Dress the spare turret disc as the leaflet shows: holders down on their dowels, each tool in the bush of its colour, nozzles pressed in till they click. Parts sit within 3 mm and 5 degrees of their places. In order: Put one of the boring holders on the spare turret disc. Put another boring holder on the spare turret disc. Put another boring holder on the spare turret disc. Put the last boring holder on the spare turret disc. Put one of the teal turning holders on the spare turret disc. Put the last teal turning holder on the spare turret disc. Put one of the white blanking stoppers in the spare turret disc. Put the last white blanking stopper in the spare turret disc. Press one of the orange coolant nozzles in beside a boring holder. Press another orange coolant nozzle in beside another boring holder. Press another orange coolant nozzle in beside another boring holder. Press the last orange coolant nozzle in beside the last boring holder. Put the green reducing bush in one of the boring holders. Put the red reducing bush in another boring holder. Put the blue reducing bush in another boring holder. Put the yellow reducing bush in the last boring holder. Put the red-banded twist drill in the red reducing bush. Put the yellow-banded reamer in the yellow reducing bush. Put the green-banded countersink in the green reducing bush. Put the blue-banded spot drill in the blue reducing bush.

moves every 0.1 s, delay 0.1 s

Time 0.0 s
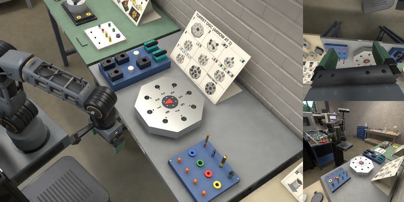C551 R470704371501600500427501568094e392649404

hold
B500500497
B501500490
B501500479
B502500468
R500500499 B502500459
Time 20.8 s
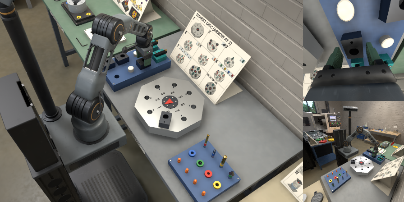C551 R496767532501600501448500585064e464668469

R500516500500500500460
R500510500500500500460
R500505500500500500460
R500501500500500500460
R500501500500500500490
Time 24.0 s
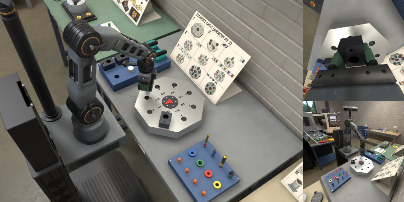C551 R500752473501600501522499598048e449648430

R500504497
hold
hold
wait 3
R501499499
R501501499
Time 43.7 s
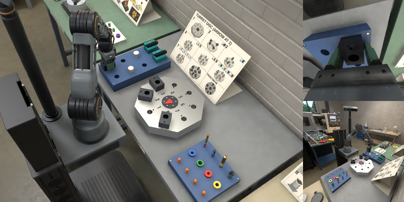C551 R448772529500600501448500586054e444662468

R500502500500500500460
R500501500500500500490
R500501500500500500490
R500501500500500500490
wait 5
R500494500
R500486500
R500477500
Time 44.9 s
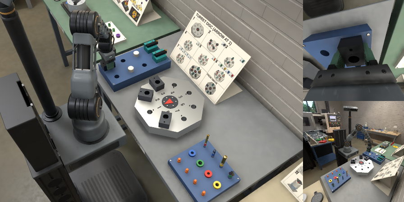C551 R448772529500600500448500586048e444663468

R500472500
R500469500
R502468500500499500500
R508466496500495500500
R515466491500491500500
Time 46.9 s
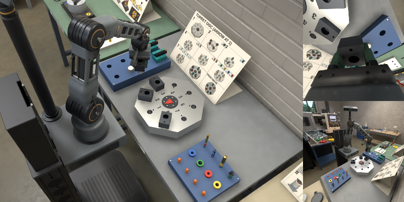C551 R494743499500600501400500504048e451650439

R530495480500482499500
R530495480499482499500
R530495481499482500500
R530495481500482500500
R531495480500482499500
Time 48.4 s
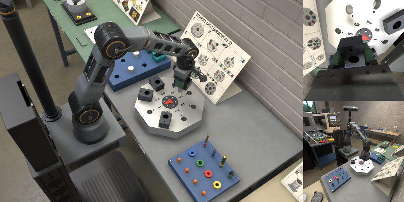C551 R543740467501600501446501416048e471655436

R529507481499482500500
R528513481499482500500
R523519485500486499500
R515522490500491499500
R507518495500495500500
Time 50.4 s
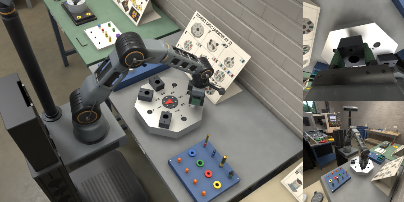C551 R559756457501600500476500403048e487665435

R499502499
R499502500
R500503500
R500503500
R500503500
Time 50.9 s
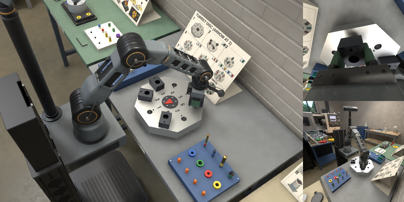C551 R559759457501600500476500403048e488665436

R499502500
R499502500
R500502500
R500503499
R500502499
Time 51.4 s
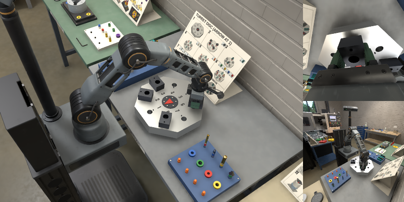C551 R559762457501600500476500403048e489667436

R499503500
R500503500
R500503500
R500502500
R499502500
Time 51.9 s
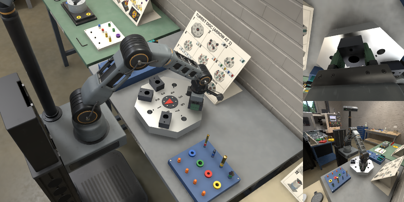C551 R559766457501600500476500403048e491668437

R499502500
R500502500
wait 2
R499500499500500500516
hold
R499499499
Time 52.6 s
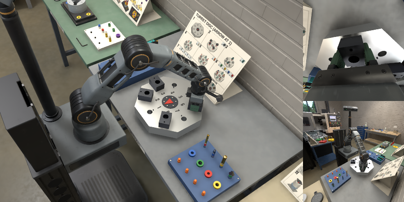C551 R559768457501600500476501403048e492669437

hold
hold
hold
hold
hold
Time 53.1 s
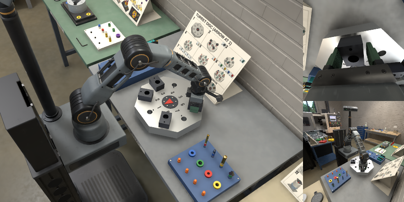C551 R558767457501600500476501403064e491668437

R500492500
R500483501
R498473505500499499500
R494469511500498500500
R487475527500494500500
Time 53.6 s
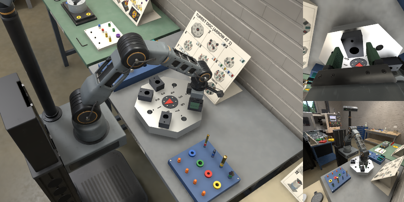C551 R557757459501600500478501403064e487665436

R480485542500491500500
R476494550500490500500
R475499551500489500500
R475501550500489501500
R475501551500489501500
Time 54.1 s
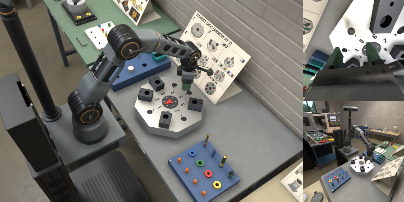C551 R546753482502600500494500400064e481663443

R475501551501489500500
R475501551501490500500
R475500551500490500500
R475501551500489500500
R475501551500489500500
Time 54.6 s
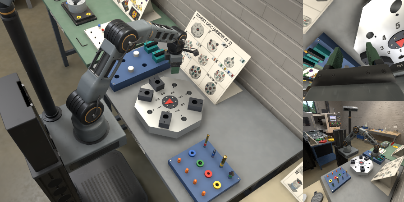C551 R531754512501600500516500401064e477667458

R476501550500489501500
R476501550501489501500
R475501551501489500500
R475500551500490500500
R475500551500490500500
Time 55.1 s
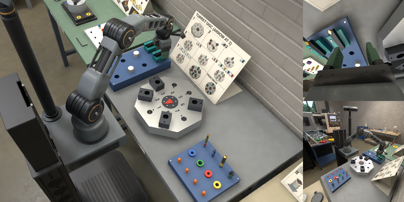C551 R519754537501600500534500406064e474673469

R476502550501489500500
R477504547501490500500
R480508540500492500500
R485513531500493500500
R492514518
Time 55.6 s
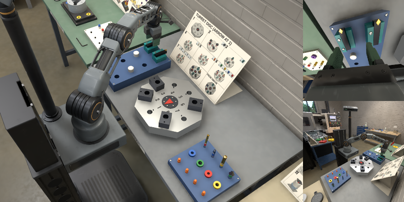C551 R507757561501600500550500413064e471690484

R497512508501498501500
R499506502
hold
R500500500
hold
hold
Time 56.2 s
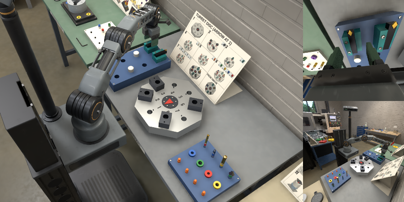C551 R505761564500600501552501415064e471696488

R500507500
R500515500
R500523500
R501527500500500500460
R500523499500500500460
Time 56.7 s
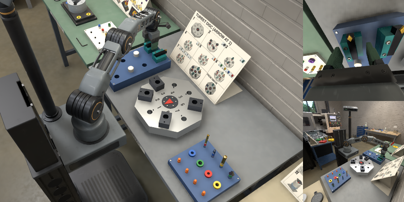C551 R505768564500600501552501415064e471699489

R500515499500500499460
R500506500
R500502500500500500460
R500500500500501500460
R500500500500500500490
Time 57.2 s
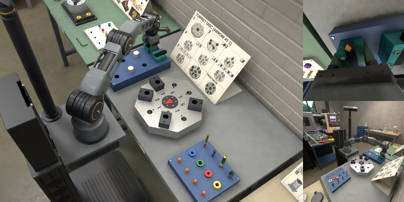C551 R505774564501600501552500415048e471701489

R500500500500500500490
R500500500500500500490
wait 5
R500493500
R500485500
R500475500
R500469500
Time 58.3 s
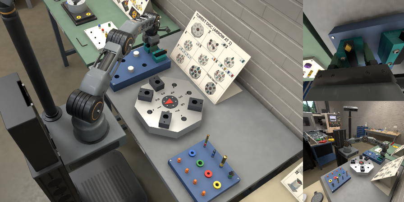C551 R505773564500600500552500415048e471700489

R500466500
R500466498500501500500
R500465492500506500500
R500467485500511500500
R500471480501515500500
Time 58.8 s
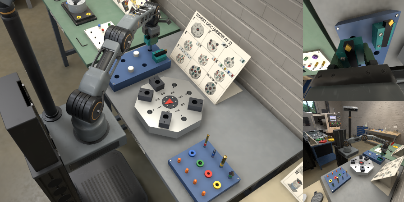C551 R505757563501600500549500413048e470693487

R499478476501518500500
R499485475500519500500
R499488475500518500500
R499490476500518500500
R499491476500519500500
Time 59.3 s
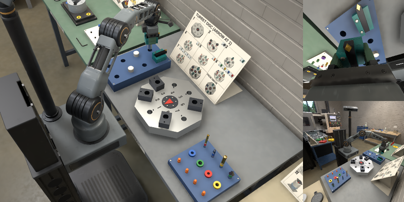C551 R505748551501600501519501402048e468677477

R499493475500519500500
R499494475500518500500
R499494475500518500500
R500494476500518500500
R500494476500518500500
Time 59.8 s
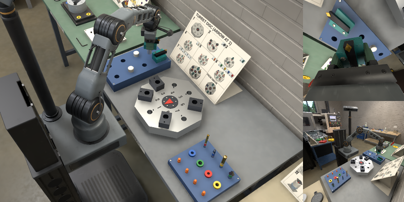C551 R505746538501600501484501401048e466667468

R499495476500519501500
R499495475500519500500
R499495475499518500500
R499495476500518500500
R499495476500518500500
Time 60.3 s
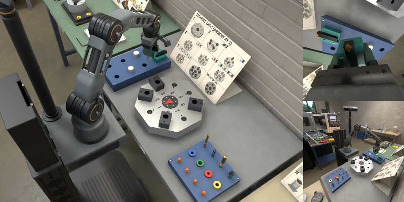C551 R505746526501600501451501413048e463661459

R500495475500519500500
R499494476500519500500
R499495476500518500500
R499495476500518500500
R499495475500518500500
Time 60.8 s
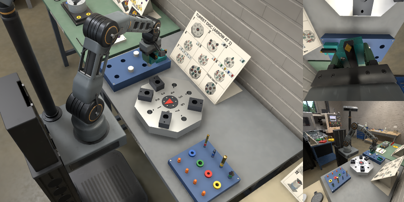C551 R505745513501600501424501435048e460656450

R500495476500518500500
R500495476500519500500
R499495476500519500500
R499495476500518500500
R499495476500518500500
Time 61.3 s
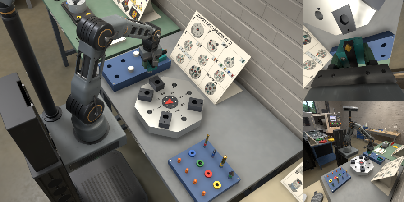C551 R504744500501600501406501465048e457652442

R499495476500519500500
R499495475499519500500
R499495476499518500500
R500496476500518500500
R500495476500518500500
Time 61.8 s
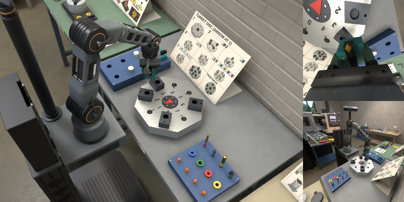C551 R504743486501600500400501502048e452649433

R499495476500518500500
R499495476500519500500
R499496476500519500500
R499496476500518500500
R499496476500518500500
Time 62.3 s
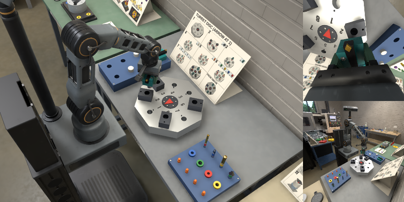C551 R504743474501600501406501534048e447648428

R499496476500518500500
R499498476500519500500
R500500476500519500500
R500501476500518500500
R499504476499518500500
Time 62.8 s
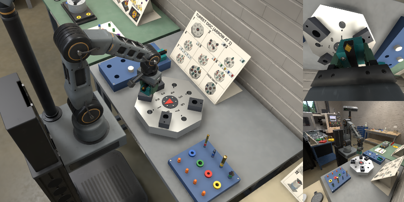C551 R504743461501600501423500564048e442647423

R499508477499518500500
R499514480500516500500
R500518483500513500500
R500516490500508500500
R499510496
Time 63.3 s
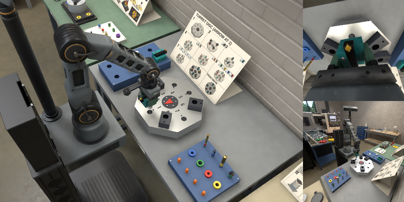C551 R504751449501600501446500584048e443647423

R499503499
hold
hold
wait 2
R500497500
R500499500499500500500
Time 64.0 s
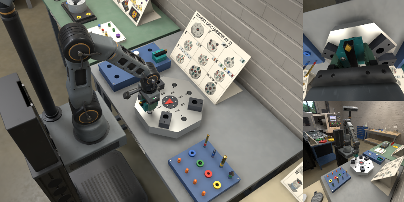C551 R504755448501600501448500585048e445647424

R500500500
R500501500
R500502500
R500502500
R500502500
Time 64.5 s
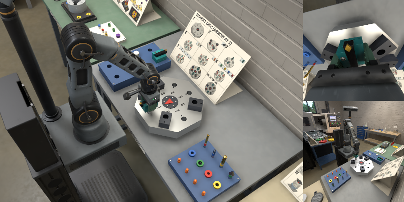C551 R504757448501600500448501585048e447648425

R499502500
R499503500
R500502500
R500502499
R500502500
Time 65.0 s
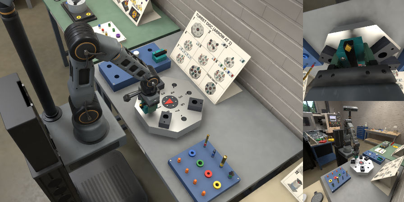C551 R504760448501600500448501585048e450648426

R500502500
R500502500
R500502500
R500502500
R500502500
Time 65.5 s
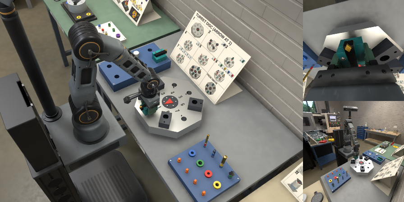C551 R504763448501600500448501585048e452648427

R500502500
R500502500
R500502500
R500502500
R500503500
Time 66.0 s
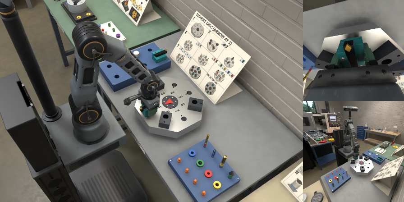C551 R504766448501600500448501585048e455649428

R500503500
R500502499
R500500499
hold
R500498500
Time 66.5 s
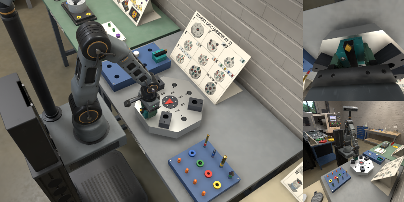C551 R504769448501600500448500585048e458650429

hold
hold
hold
R500501500500500500516
R500500500
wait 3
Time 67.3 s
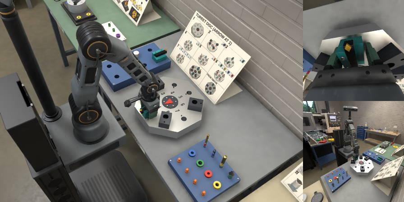C551 R504769448501600500448500585064e458650429

hold
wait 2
R500492500
R500483500
R499473500
R500468502
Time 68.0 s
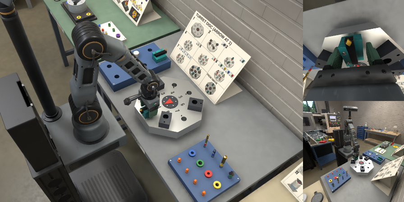C551 R504764448501600500448500585064e455649428

R502470515
R505476531
R507487544
R508496551
R508501555
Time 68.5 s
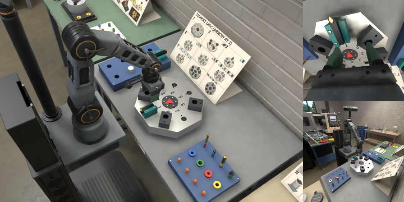C551 R506752462501600500448500585064e448648427

R508502556
R508503555
R508503555
R508503555
R509503555
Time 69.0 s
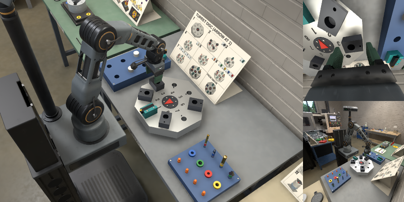C551 R510752492500600500448500585064e460652441

R509503555
R508504556
R508504556
R509504555
R509504554
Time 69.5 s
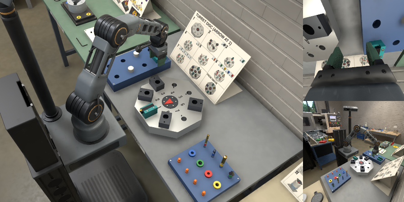C551 R514754522500600500448500585064e468663459

R508506551501500499500
R506510543
R505514533
R504515520
R503513509
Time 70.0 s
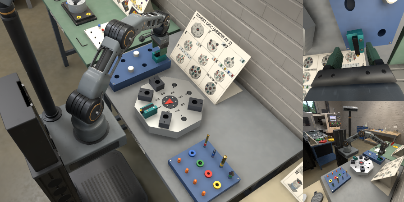C551 R517758544501600500448500585064e474679475

R501507502
hold
hold
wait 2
R501508500
R501516500
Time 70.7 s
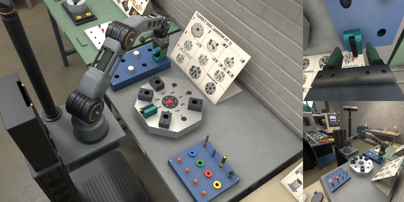C551 R517761545501600501448500585064e475682477

R500524500
R500526500500500500460
R500522500500500500460
R500515500500500500460
R500507499500500500460
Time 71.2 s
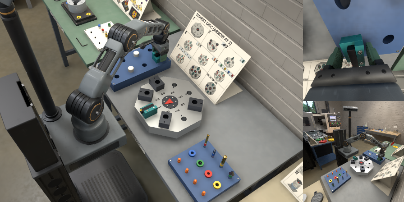C551 R518772545501600501448500585061e476687479

R500502500500500500460
R500500500500500500490
R500500500500500500490
R500500500500500500490
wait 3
R500493500
R500485500
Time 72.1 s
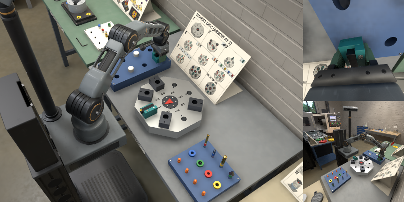C551 R517774545501600500448500585048e477688480

R501475500
R500470500
R501467499
R502468497
R509472485
